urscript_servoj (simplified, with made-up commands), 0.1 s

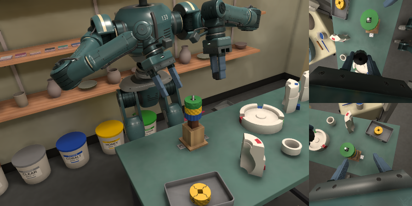R joints 76 38 -61 118 -116 93 42, 485 -101 235, 49 20 -85, 47 -88 6, 74. L joints 94 25 -76 94 -99 98 150, 511 67 254, 28 -4 -96, -95 14 -28, 37. Torso joints 450. Base. Camera 1102 -405 580, -81 31 -50, 40 91 -8
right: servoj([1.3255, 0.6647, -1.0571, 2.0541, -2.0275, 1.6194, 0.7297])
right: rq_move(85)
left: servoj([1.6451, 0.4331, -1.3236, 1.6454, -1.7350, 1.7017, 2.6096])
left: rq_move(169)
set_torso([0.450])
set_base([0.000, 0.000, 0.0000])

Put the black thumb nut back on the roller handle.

right: servoj([1.3411, 0.7919, -1.0287, 2.0827, -1.9832, 1.6658, 0.6597])
left: servoj([1.6617, 0.2265, -1.3300, 1.4098, -1.6617, 1.7564, 2.5977])
left: rq_move(183)
